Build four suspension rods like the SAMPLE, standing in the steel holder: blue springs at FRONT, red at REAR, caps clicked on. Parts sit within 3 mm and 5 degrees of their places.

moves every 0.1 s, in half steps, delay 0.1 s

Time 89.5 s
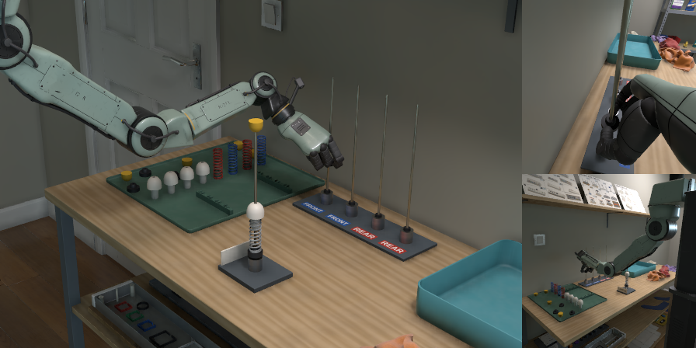C524 R545708738542586528555501417014t522533629i523578630m508554576r487552567e432668694

R498556499
R498538499
R500524500
R500510500
hold
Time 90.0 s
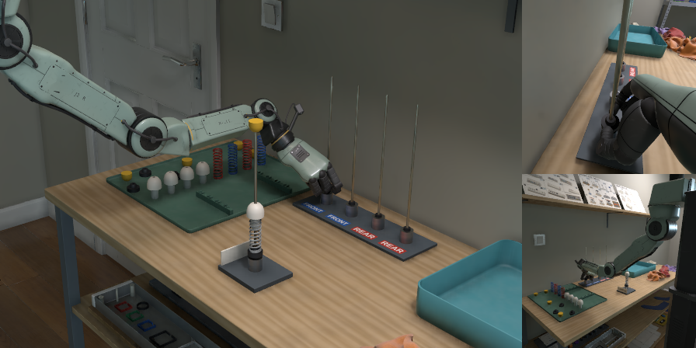C524 R545724738541586529555502417014t522533629i523578630m508554576r487552567e432668693

hold
hold
Rt501503499i501496499
Rt499500500i500499500
Rt500499500i500501500
hold
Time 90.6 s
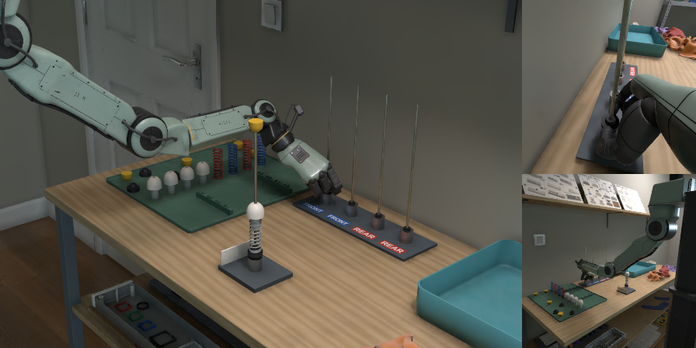C524 R545724738541586529555502417014t523533629i523578631m508554576r487552567e432668693

Rt500499500i500501500
Rt500498500i500501500
Rt500494500i499505499m500500501r500500501
Rt500491499i499508499m500499506r500498505
Rt500495500i499506500m500500507r500499506
Rt500499500m500500507r500499506
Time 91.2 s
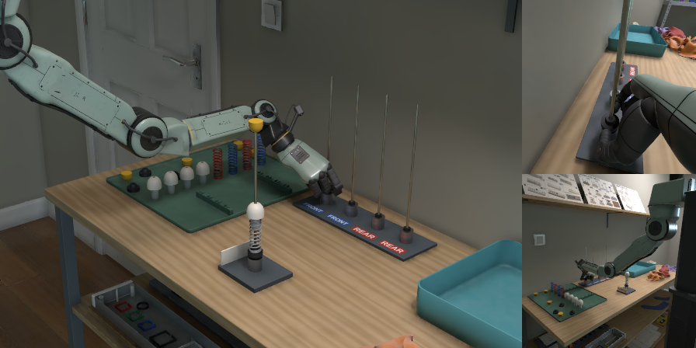C524 R545724738541586529555502417024t522526629i522585630m508553578r487551569e432668693

Rm500500507r500499506
Rt500501500m500499506r500498505
Rr500498504
hold
hold
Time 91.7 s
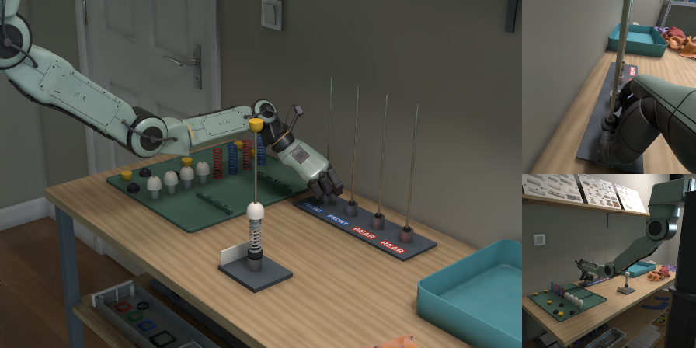C524 R545724738541586529555502417026t522525629i522588631m508552589r487548579e432668693

R491500492t500502500i500498500
R478500483t500504499i501496499m500500498r500500498
R462496478500498500500t500501500i500499500m500500501r500500501
R453488481500494500500m500500501r500500501
R452476507503490499500
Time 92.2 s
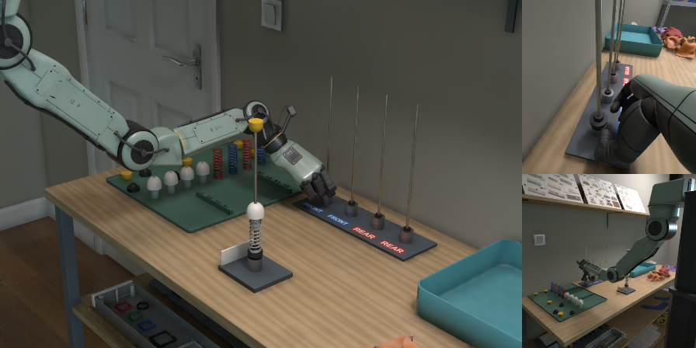C524 R538723734541586529556502417022t522527628i522585630m508552589r487548579e427674690

R457462541503484499500
R457456565503478499500
R455454576503474499500
R448458580504472498500
R443466580506470499500
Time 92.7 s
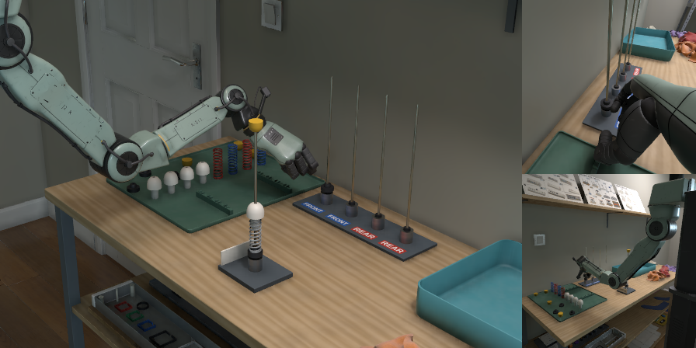C524 R525712748535585539571503430024t522526629i522586630m508552590r487548580e418681689

R439472579506470499500
R437476578505470496500
R432486575505468496500
R429492573505468496500
R425498571505470496500
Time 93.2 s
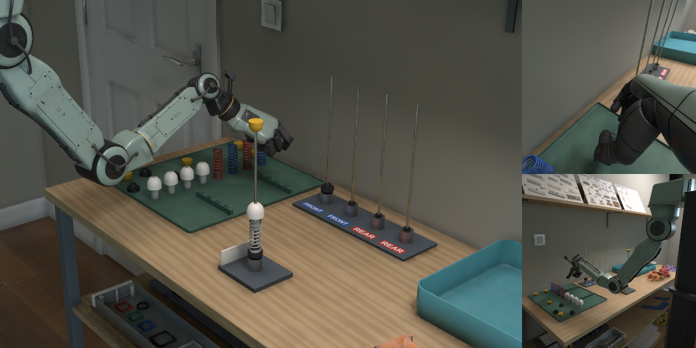C524 R506706770524582551588503453024t522526629i522586630m508552590r487548580e410685690

R423506567505470496500
R427516560506470494500
R434524550506474494500
R451520535504482498500
R471512522503488499500
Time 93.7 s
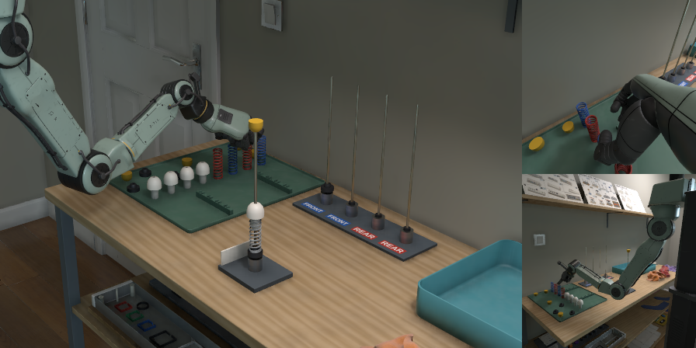C524 R485709787514580559598500478024t522526629i522586630m508552590r487548580e400689689

R486506510503494499500
hold
hold
hold
R502506501
R500516500
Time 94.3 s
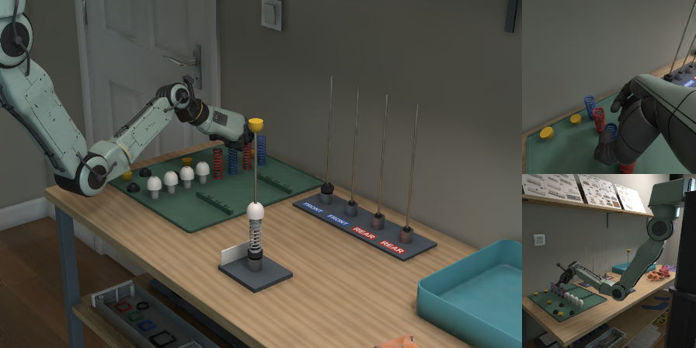C524 R482710789512579561598499482024t522526629i522586630m508552590r487548580e398690688

R500526500
R500532500
R500526500
R498518499
R498508499
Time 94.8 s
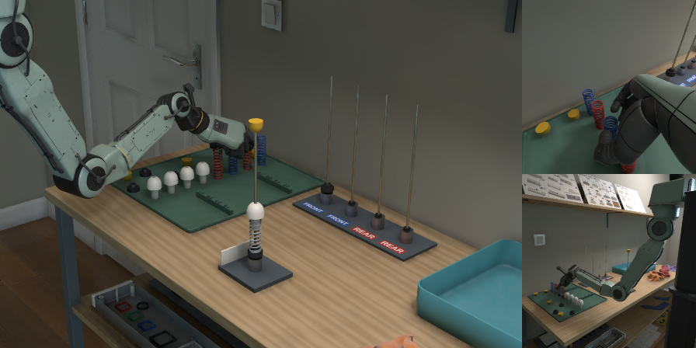C524 R483717789512579561598500482024t522526629i522586630m508552590r487548580e398691687

hold
R500500500
hold
Rt500502500i500498500
Rt500505500i501495500
hold
Ri501495500
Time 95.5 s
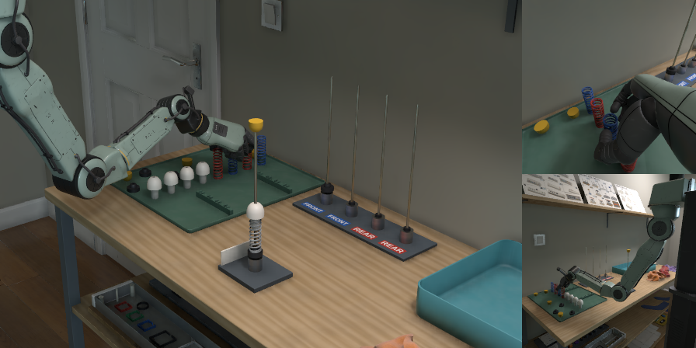C524 R482718789512579561598500482021t522528629i523584631m508552590r487548580e397691686

Rt500502500i500495500
Ri500495500
Rt500502500i501495500
Rt500503500i501495500
Rt500499500i500499500
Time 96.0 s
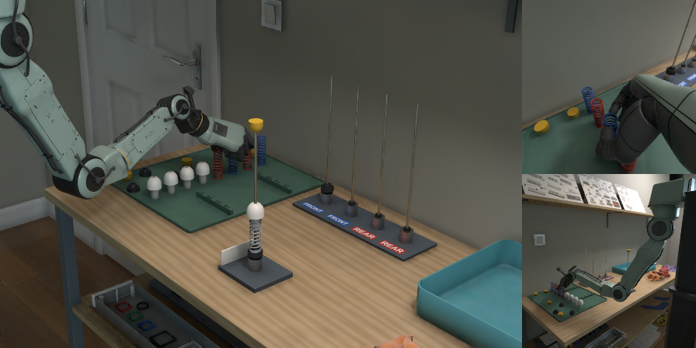C524 R482718789512579561598500482013t522532629i524576631m508552590r487548580e397691686

Rt500502498i500498498m500500499r500500499
Rt501505497i501495497m500500496r500500496
Rt501507497i501494497
R500498500m500500496r500500496
R500488500t500506498i501492497m500500496r500500497
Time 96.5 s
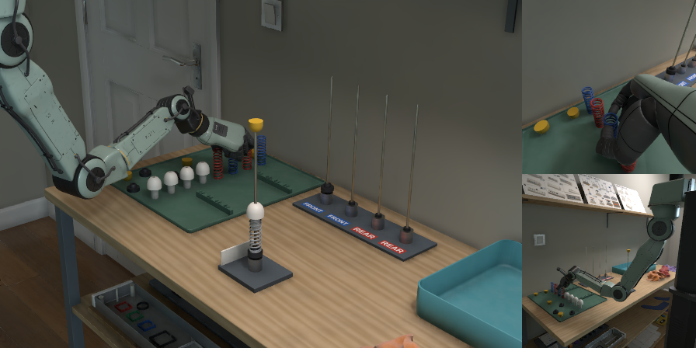C524 R482718789512579561598500482010t523534628i524575630m508552587r487548577e397691686

R500472500m500500496r500500497
R501450498m500500496r500500497
R506430494500502500500m500500496r500501497
R517416485500506500500
R527414473500510500500m500500497r500501497
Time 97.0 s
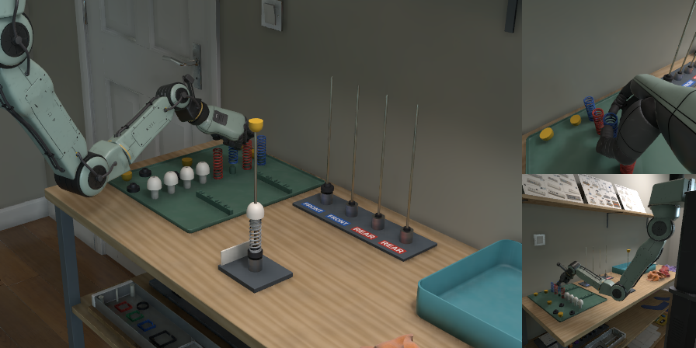C524 R483707788512578561598499481010t523535629i524575630m508553580r487549572e399690688

R537418462500514500500
R544420455499518502500m500501498r500501498
R547422454499518502500
R547424454498518499500r500502499
R547424454498518499500
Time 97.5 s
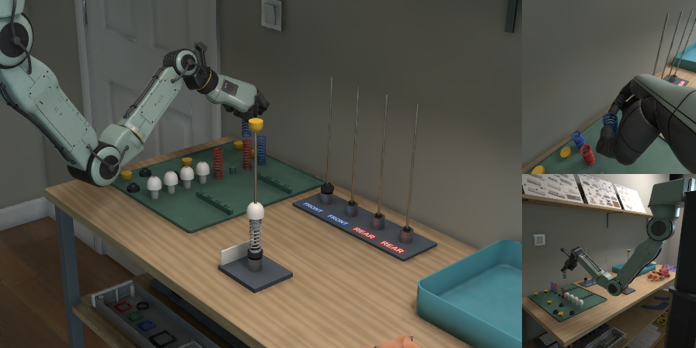C524 R492686779519578559595500469010t523535629i524575630m508553576r487550568e406685692

R547424454498518499500
R547422454500518500500
R544424455500518500500
R544424455498518499500
R546422456498518499500
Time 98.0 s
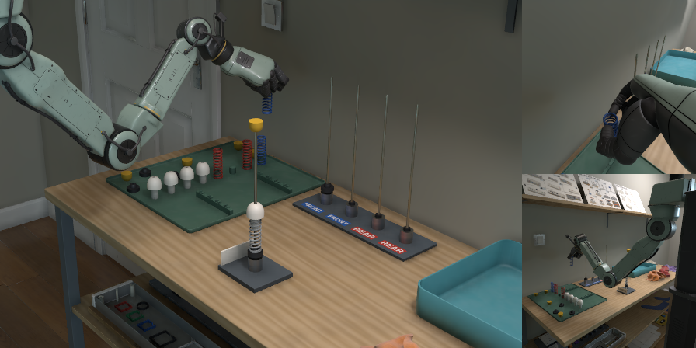C524 R507663765530578554588499452010t523535629i524575630m508554576r487552568e417677697

R546424456500518500500
R548426452499520502500
R549430451499520502500
R551434447498520499500
R555440445498522499500
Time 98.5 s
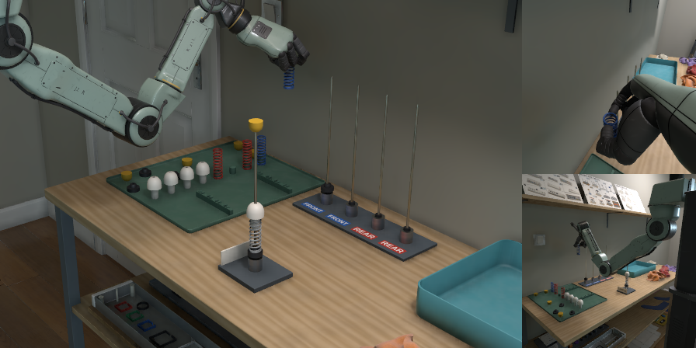C524 R521642752539579548578500437010t523535629i524575630m508554576r487552568e430663702

R557446442498524499500
R554456447501522498500
R548466452501520498500
R536478464498514499500
R521488478498508499500
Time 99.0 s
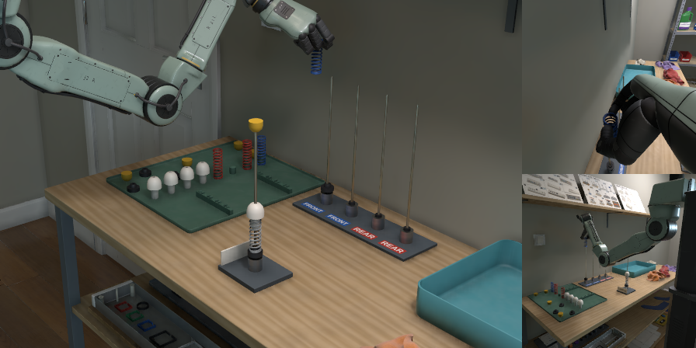C524 R537629737548579539563499422010t523535629i524575630m508554576r487552568e441651702

R510494492
R501498498500502500500
hold
hold
R510502507
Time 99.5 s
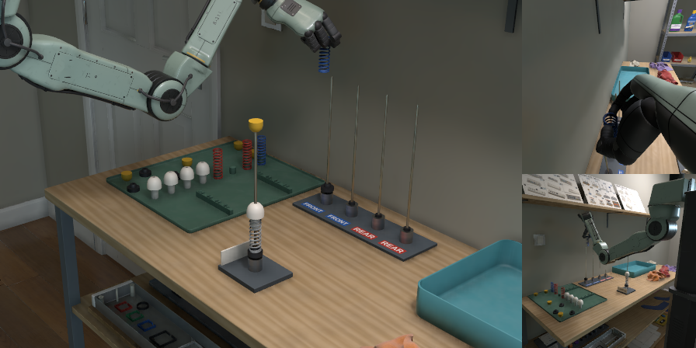C524 R540627734550579536560499420010t523535629i524575630m508554576r487552568e443648701

R518506512
R525514516
R524522518501500498500
R514532512
R505542503
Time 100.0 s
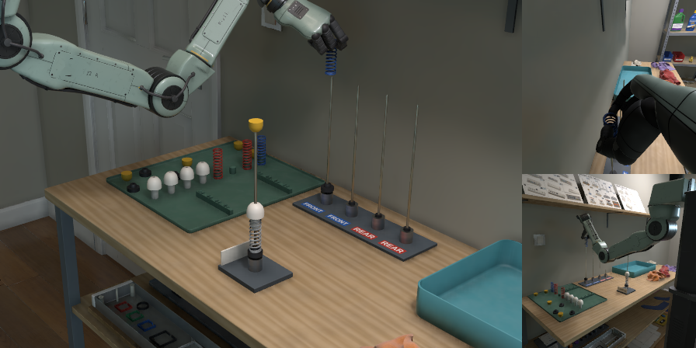C524 R545630737550579536560499420010t523535629i524575630m508554576r487552568e444647702

R500558500
R498574499
R500588500
R500596500
R501600498
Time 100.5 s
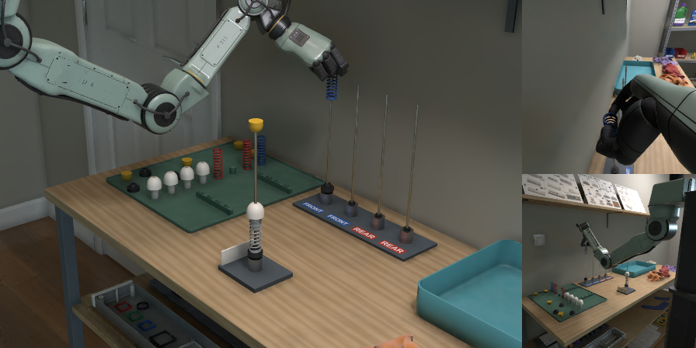C524 R545646738550579536560499420010t523535629i524575630m508554576r487552568e439657698

R501600498
R498600499
R498600499
R500598500
R500596500
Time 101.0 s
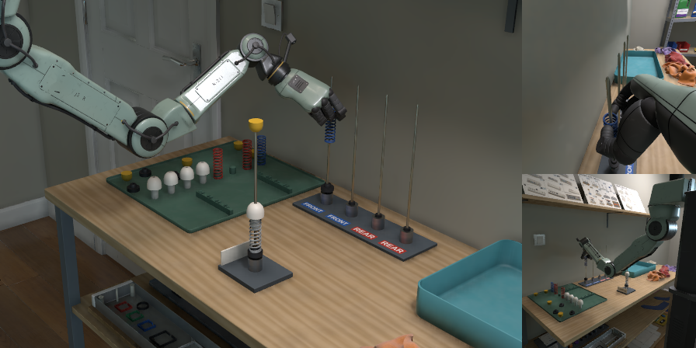C524 R545677738550579536560499420010t523535629i524575630m508554576r487552568e432669693

R498590499
R498578499
R500554500
R500530500
R498514499
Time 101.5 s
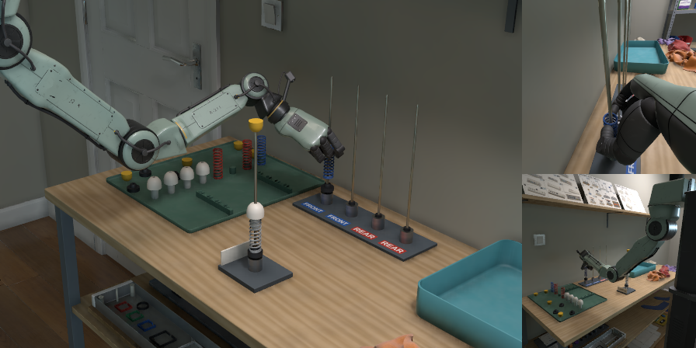C524 R546699738550578536560499420010t523535629i524575630m508554576r487552568e428674690

hold
hold
R500498500
hold
R500504500t499505498
R498508499
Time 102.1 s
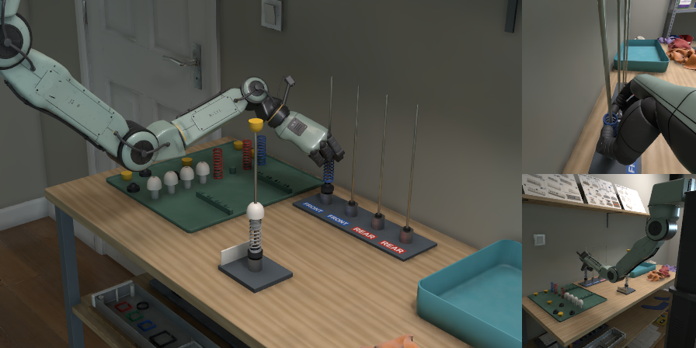C524 R545701738550578536560499420010t523535629i524575630m508554576r487552568e427674689

R498512499
R498514499
R497512501
R499510502
hold
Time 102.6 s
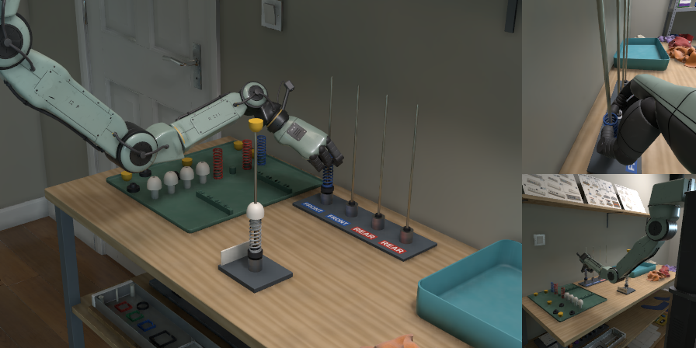C524 R545705738550578536560499420010t522535629i524576631m508554576r487552568e427675689

hold
R500502500499500502500
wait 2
Rt500504498i501493497
Rt500501499i500498499
Rt500499500i500501500
hold
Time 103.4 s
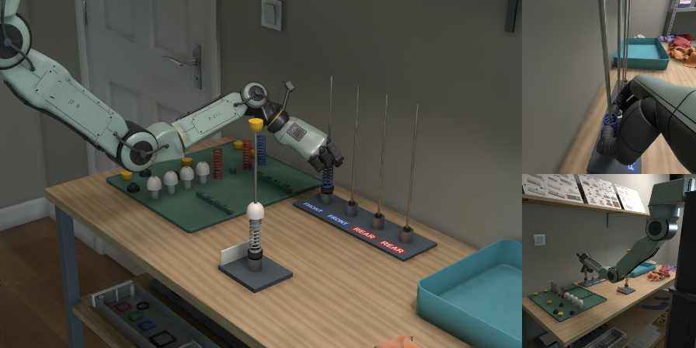C524 R545705738550579536560499420010t522535629i524576631m508554576r487552568e427675689

Rt500499500
Rt500498500i500501500
Rt500496501i500503500
Rt500492500i499508499m500499504r500499503
Rt500493501i499509500m500500507r500499506
Rt500497500i499506500m500500507r500499506
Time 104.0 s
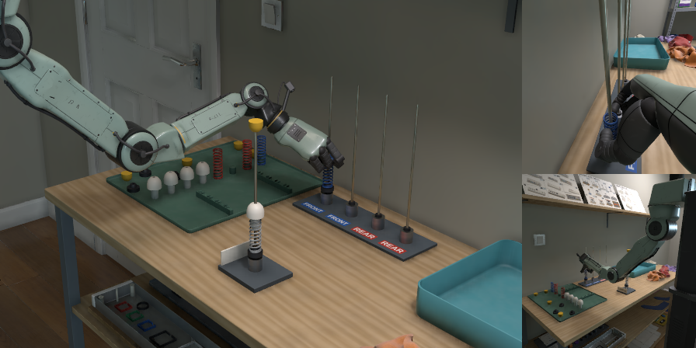C524 R545705738550579536560499420021t522527629i523583630m508553579r487551569e427675689

Rm500500507r500499506
Rm500499506r500498505
Rt500500499r500498505
Rm500500502
Rm500500501
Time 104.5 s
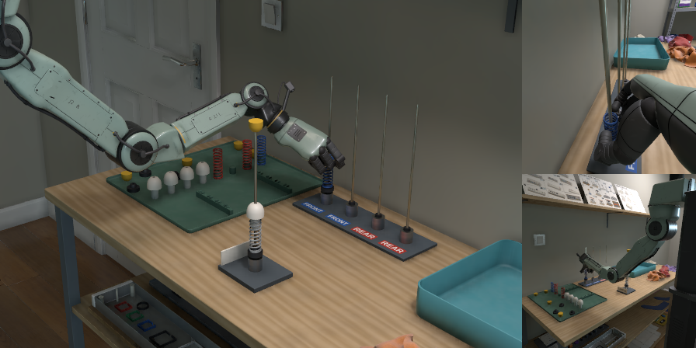C524 R545705738550579536560499420024t522526628i522587630m508552589r487548579e427675689

hold
Rm500500501
R498500499t500498500i500502500
R491500492t500497501i500503500
R478500483
R457500474t500498500
R438500471500498500500
R420502484499494502500
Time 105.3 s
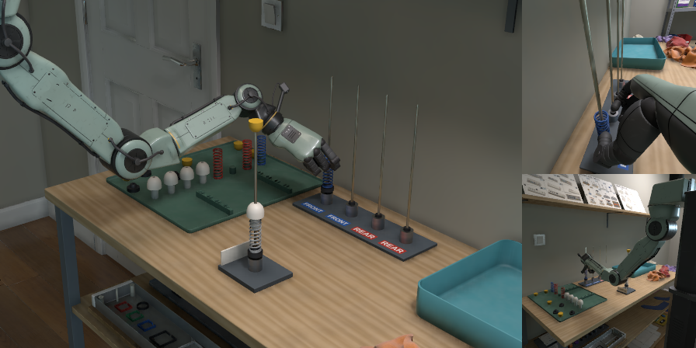C524 R540705734550579536560499420029t522523629i522590631m508552590r487548580e422680686

R406502501498490503500
R400504514496490502500
R401504517496490502500
R401504519498488503500
R401504519498488503500
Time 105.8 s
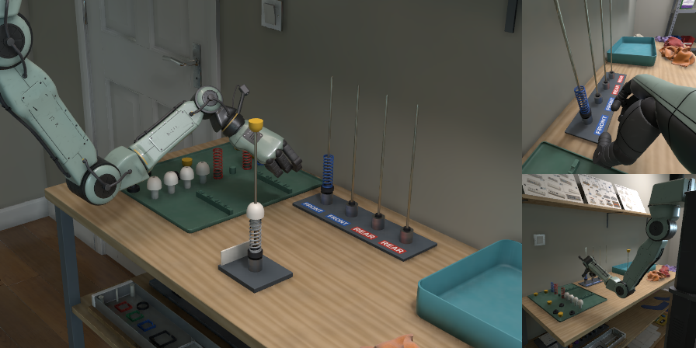C524 R514706734546580538566498425029t522522629i522590631m508552590r487548580e405692678

R401504519497488505500
R400504518497488505500
R400504518498488503500
R400504518498488503500
R401504519497488505500
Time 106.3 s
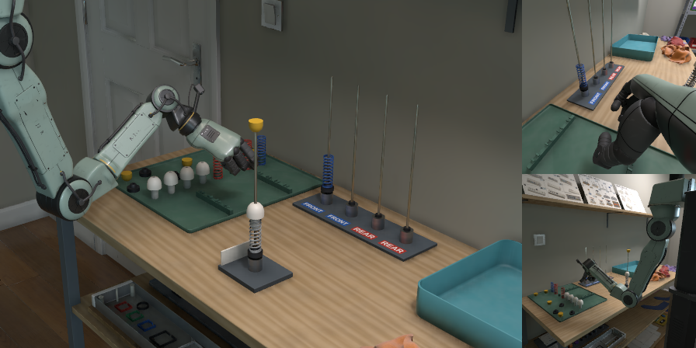C524 R489706738540582541573498432029t522522629i522590631m508552590r487548580e390698671

R401504519497488505500
R401504519498488503500
R400504518498488503500
R400504518497488505500
R403506518497488505500
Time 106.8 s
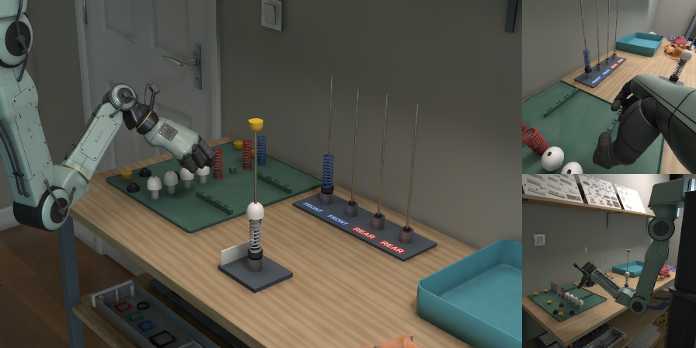C524 R458707742533584543581498441029t522522629i522590631m508552590r487548580e379701664

R407508518497490505500
R415514516498490503500
R439532513498492503500
R464546508499494504500
R482542505
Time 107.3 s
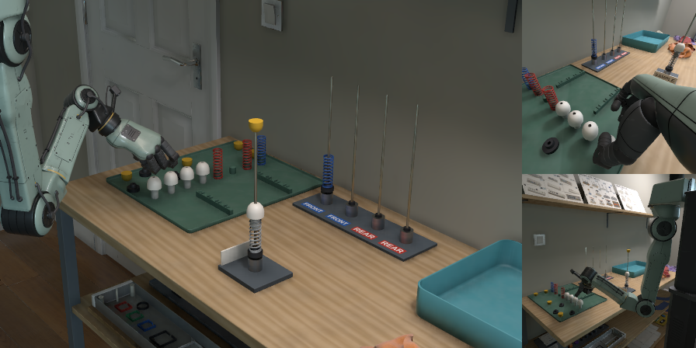C524 R434712746527586543585499448029t522522629i522590631m508552590r487548580e373702658

R494530501
R500516500
R500504500500500500500
hold
hold
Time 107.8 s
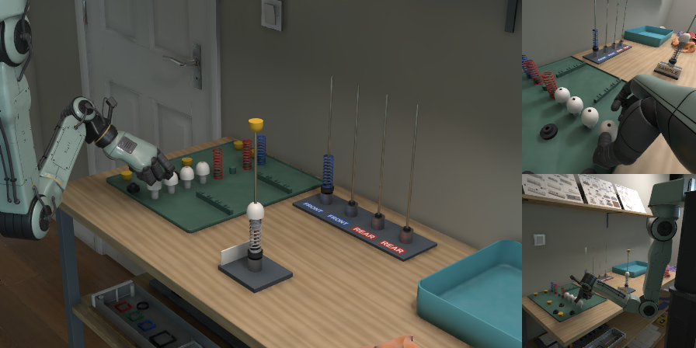C524 R432718746526586543586500449029t522522629i522590631m508552590r487548580e372702655

R500508500
R501516503
R501526503
R500532500
R500528500
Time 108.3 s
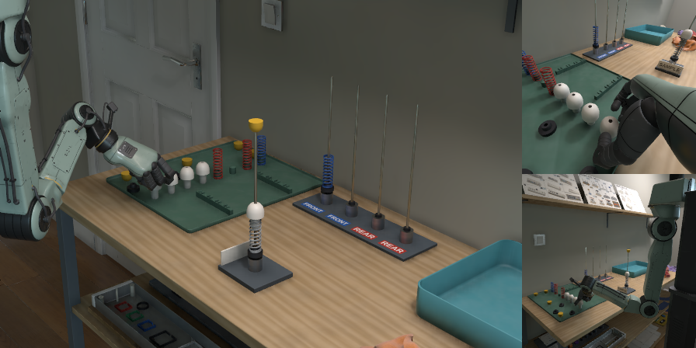C524 R432723747526586543586500449029t522522629i522590631m508552590r487548580e372702655

R500520500
R500510500
hold
hold
Rt500503500i500497500
Rt500505500i500495500
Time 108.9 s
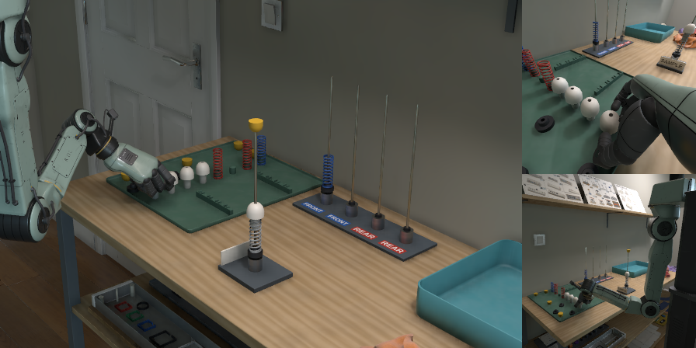C524 R432727747526586543586500449029t522522629i522590631m508552590r487548580e372702653

Ri500495500
Rt500504500i501495500
Rt500503500i501495500
Rt500503500i501495500
Rt500503500i500495500
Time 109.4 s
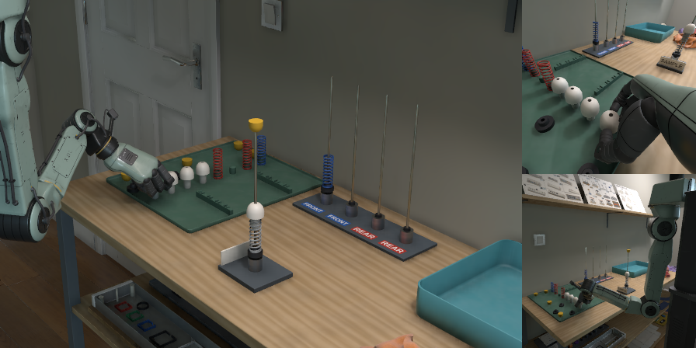C524 R432727747526586543586500449019t522529629i523581631m508552590r487548580e372702653

Rt500499499i500499499
Rt500502499i500497498m500500498r500500498
Rt501505498i501494497m500499496r500500496
R500494500t501506498
R500480500t500507498i501492498m500500496r500500496
R503458499m500500496r500500497
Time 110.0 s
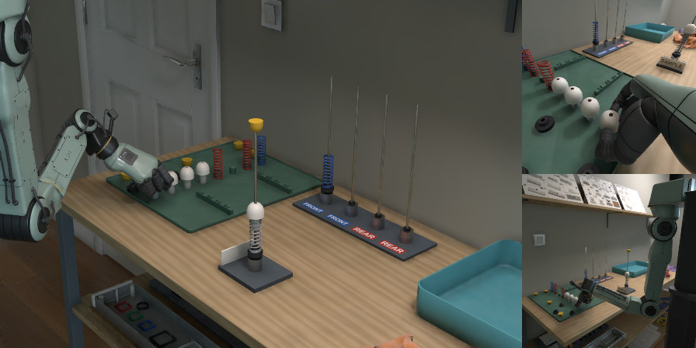C524 R432727747526587543586500449016t523530628i523580630m508552587r487548577e372702653

R507434500m500500496r500500497
R524422496500504500500m500500496r500501497
R549422494500508500500
R568428492500510500500m500500496r500501497
R580434490500512500500
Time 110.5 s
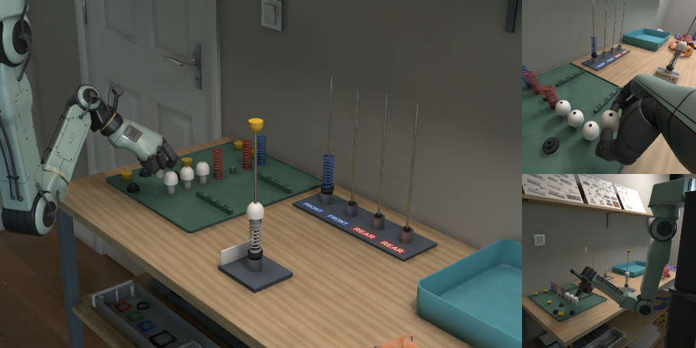C524 R438709746527586543585500447016t522531629i523580631m508552580r487549571e375701661

R586438489498512499500m500501497r500501497
R586438489499512497500
R584438488501512498500
R584438488501512498500m500501499r500502499
R585438491499512497500
